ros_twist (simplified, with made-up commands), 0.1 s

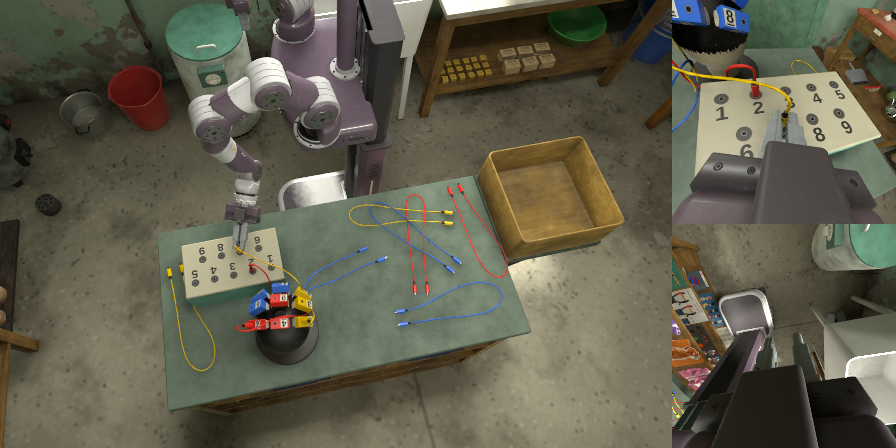R 208 -369 249, 0 0 -100, -1 -100 0, 26. L 342 394 140, 32 81 -49, 93 -37 0, 10. Base. Camera 175 954 1446, -9 -40 -91, -98 21 1

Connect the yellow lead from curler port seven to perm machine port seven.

right_twist: {linear: {x: -0.003, y: -0.002, z: 0.000}, angular: {x: 0.00, y: 0.00, z: 0.00}}
right_gripper: {position: 0.026}
left_twist: {linear: {x: -0.002, y: 0.003, z: -0.011}, angular: {x: 0.00, y: 0.00, z: 0.00}}
left_gripper: {position: 0.000}
cmd_vel: {linear: {x: 0.000, y: 0.000}, angular: {z: 0.00}}
